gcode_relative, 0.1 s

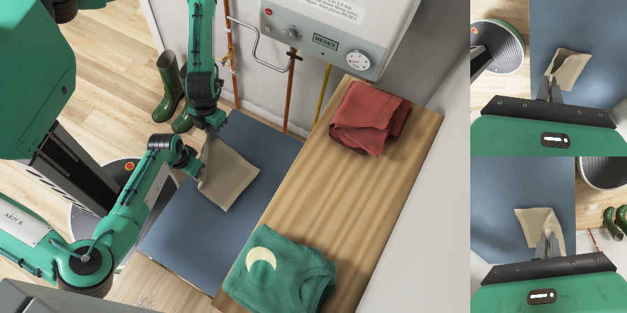R 477 70 1026, 20 14 -97, -97 20 -17, 6. L 476 194 1036, 12 -19 -97, 97 -21 16, 5. Base. Camera 816 -273 2142, -20 35 -91, 92 38 -6

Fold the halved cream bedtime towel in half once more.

T1 G91 G1 X0.1 Y-0.4 Z-1.0 A0.1 B0.7 C0.0 S5.0
T2 G91 G1 X3.0 Y-0.6 Z-2.0 A0.1 B0.7 C0.0 S0.0
